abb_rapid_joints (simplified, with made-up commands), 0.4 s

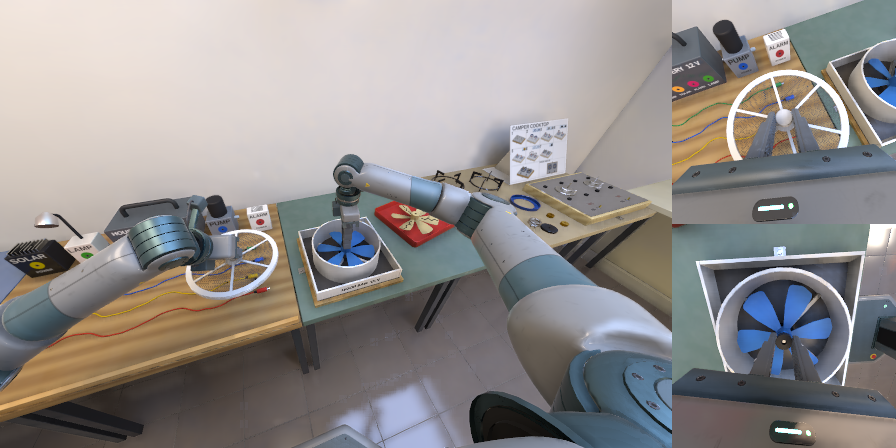R joints 70 38 -69 97 -104 100 156, 632 -229 74, 0 0 -100, -98 20 0, 28. L joints 63 35 -62 130 -138 98 64, 612 113 156, 60 -14 -78, -23 -97 0, 31. Torso joints 696. Camera 137 -27 610, 72 -24 -65, -32 -95 0
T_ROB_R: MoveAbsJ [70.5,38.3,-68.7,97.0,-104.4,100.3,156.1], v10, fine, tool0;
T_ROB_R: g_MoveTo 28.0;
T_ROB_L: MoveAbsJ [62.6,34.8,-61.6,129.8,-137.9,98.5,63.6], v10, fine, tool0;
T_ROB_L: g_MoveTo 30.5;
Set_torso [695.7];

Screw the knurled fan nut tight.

T_ROB_R: MoveAbsJ [70.4,38.4,-68.6,97.0,-104.4,100.4,157.0], v10, fine, tool0;
T_ROB_R: g_MoveTo 56.1;
T_ROB_L: g_MoveTo 20.6;
